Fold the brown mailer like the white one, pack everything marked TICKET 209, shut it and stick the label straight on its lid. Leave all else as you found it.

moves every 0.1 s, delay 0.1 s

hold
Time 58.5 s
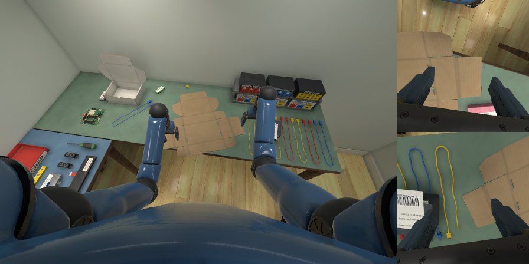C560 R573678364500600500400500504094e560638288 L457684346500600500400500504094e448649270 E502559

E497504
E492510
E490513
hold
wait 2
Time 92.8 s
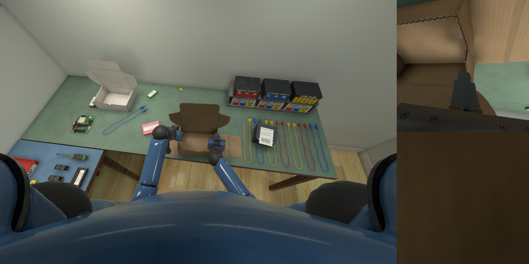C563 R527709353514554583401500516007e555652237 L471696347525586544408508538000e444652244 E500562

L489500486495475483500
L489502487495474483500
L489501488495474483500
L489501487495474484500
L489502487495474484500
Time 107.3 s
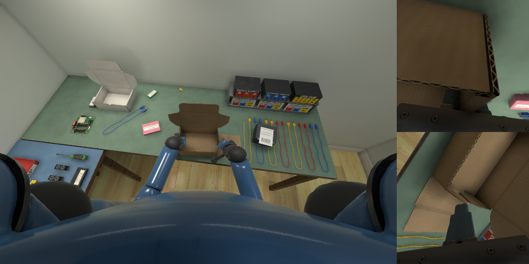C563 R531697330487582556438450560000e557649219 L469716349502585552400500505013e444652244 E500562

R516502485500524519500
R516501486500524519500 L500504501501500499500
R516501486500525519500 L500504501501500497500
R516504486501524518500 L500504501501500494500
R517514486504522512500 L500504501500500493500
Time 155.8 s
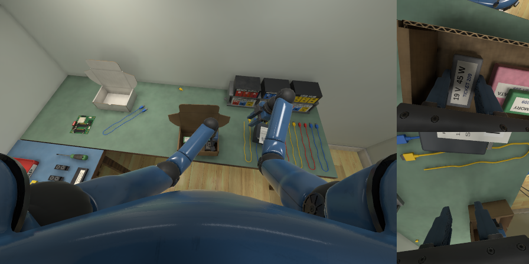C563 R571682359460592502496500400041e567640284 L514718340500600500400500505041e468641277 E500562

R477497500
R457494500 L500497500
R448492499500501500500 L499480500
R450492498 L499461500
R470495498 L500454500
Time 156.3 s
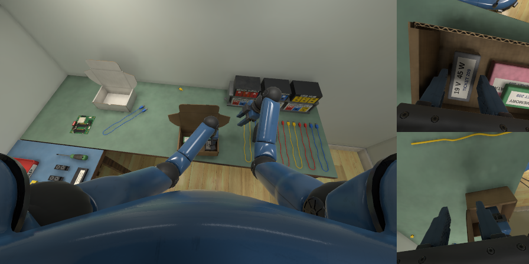C563 R552680359460592502495500400046e561642282 L514712340500600500400500505051e468642276 E500562

R491498499500500501500 L497455500501502499500
L481466500504509495500
R501500500 L462479501508517491500
L450487503511524487500
L446490504513527485500
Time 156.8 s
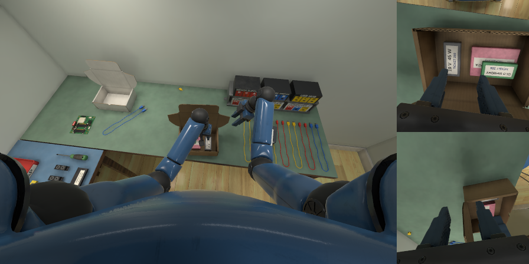C563 R547679359459591502495500400046e557643281 L502693341511599508403509524051e459646269 E500562

L445490505514527486500
L447489506514527487500
L449487508514528487500
L449485510514528488500
L449483511513527489500
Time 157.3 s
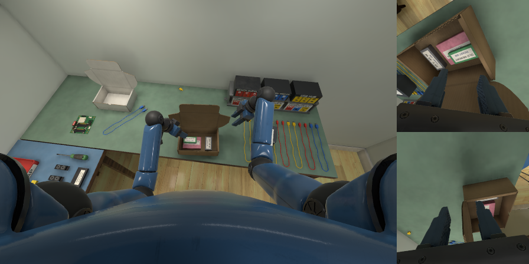C563 R547679359459591502495500400046e558643281 L473687345545588517434520573051e445651256 E500562

L450482514512526490500
L456482520512528491500
L466482527512530492500
L485484533512530492500
L501487535510527493500
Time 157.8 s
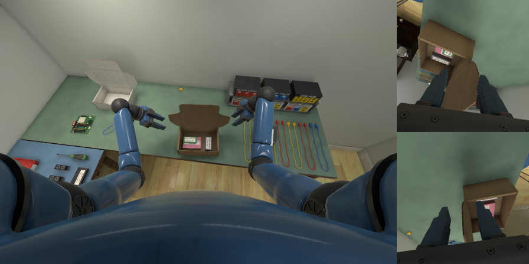C563 R548679359459591502495500400046e559643281 L450677356568573505485507599051e435646274 E500562

L505493522506516496500
L503498507502505499500
hold
hold
hold
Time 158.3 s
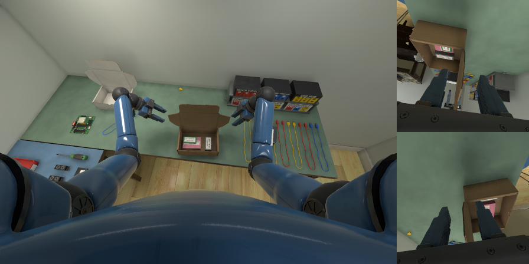C563 R547679359459591502495500400046e558643281 L451674364572569496505500600051e431638289 E500562

hold
R493502502 L507505500500500500493
R486504502499499500500 L514510500499500500500
R483505501 L517512499
R483504501499500500500 L516511498499500500500
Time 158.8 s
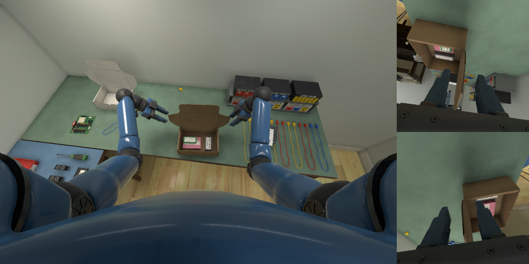C563 R543680359459591501496499400046e557643281 L455677363572569496505501600044e432638288 E500562

R483504501498500500500 L516511499499499500500
R484503502 L515510499499499500500
R490502501 L509506499499500500500
L503502500
hold
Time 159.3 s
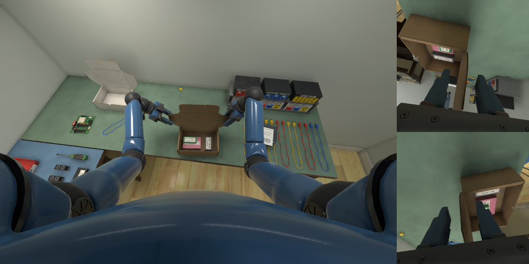C563 R536682360460591499496497400046e555642282 L462682363572569495505503600044e435639287 E500562

hold
R500499500
R500499500500499500500
R500499500500499500460 L500499500500500500460
R500500500500500500460 L500499500500500500460
R500500500500500500460 L500500500500500500460
hold
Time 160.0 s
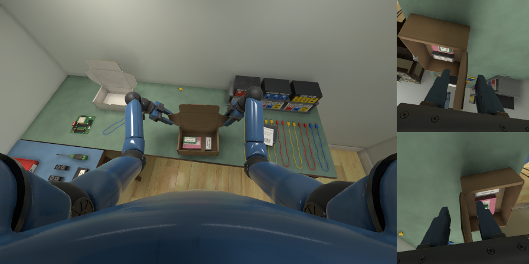C563 R536682360459591499497497400046e555642282 L462682363572569495505503600044e435639288 E500562

R500499500500500500460 L500499500500500500463
R500500500500500500473
hold
R500500499
L500500499
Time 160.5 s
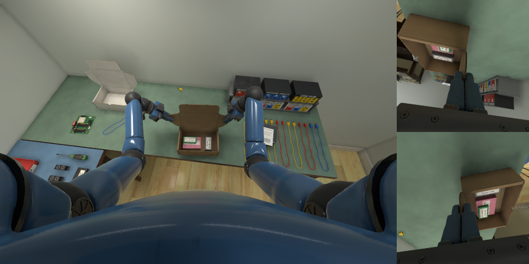C563 R536682360459591499497497400007e555642282 L462682363572569495505503600006e435639288 E500562

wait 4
R501500499
hold
hold
R500500496500509500500 L501500496501490501500
R499500492501518500500 L501500492501479501500
R499500490502522500500 L502500489502476500500
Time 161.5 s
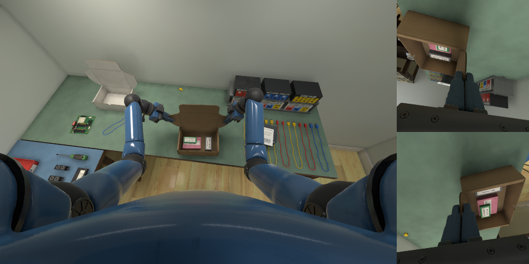C563 R536682359460592503488498401007e554643280 L462682362572570503494502600006e436641284 E500562

R498500490501522500500 L502500489502476500500
R498500492500522500500 L504500490501475500500
R497501493500522500500 L505500492500475500500
R496500494500521500500 L505500492500476500500
R496500494500521500500 L506501492501476500500
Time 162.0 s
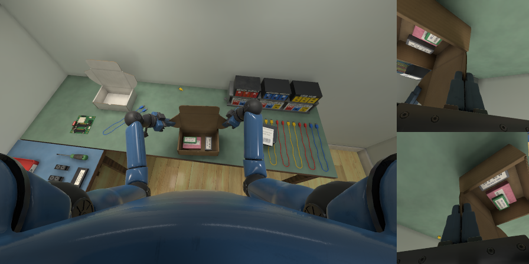C563 R535682355465591521448500414007e553648266 L464682357562570536449500586006e441650260 E500562

R495501494500521500500 L507501493501476500500
R495501494501521501500 L507501493502476499500
R494501494501521501500 L507502493503476499500
R494501494501521501500 L507502493503476499500
R494501495502521501500 L508503493504476499500
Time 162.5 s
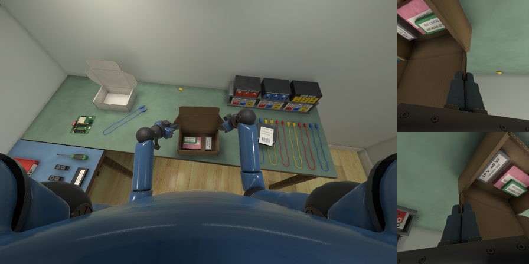C563 R532682351476590536419502442007e551651255 L467682353539567563416498554006e444652239 E500562

R493501495502521501500 L508504493505477498500
R493502495503521501500 L507505492506479497500
R493502495503521501500 L506506492508480497500
R493502494504520502500 L506507492509482497500
R493503494506519503500 L505509492510485497500
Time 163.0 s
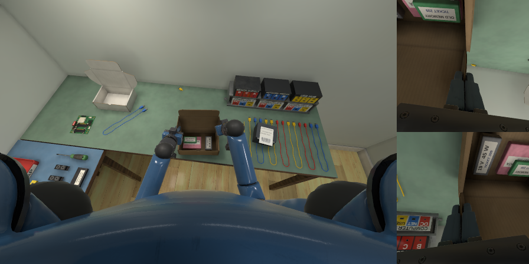C563 R528683348492586550402503478007e551652245 L471683350511556582401498515006e439650226 E500562

R494504493508518504500 L503511492512490498500
R494505492511516503500 L501512491514494498500
R496508491514511503500 L500514491514497499500
R498510491517506502500 L499514492513499500500
R500512490519502500500 L499513494512500500500
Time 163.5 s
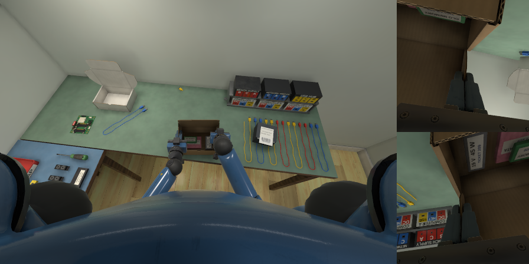C563 R525687344504571570400499506007e556651233 L472687345502532595400501501006e433649223 E500562

R500512491518499499500 L500511496511501500500
R500507494512499499500 L500507498506501500500
hold
L499501501
R499501500
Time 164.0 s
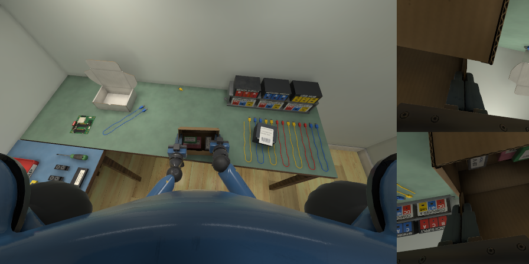C563 R525690341504555584400499506007e562649223 L472691343504519598400501504006e432649222 E500562

R500501500500500500540
R500501500500499500540
R500501500500500499540
R500500500500500500535
R500500500500500500500
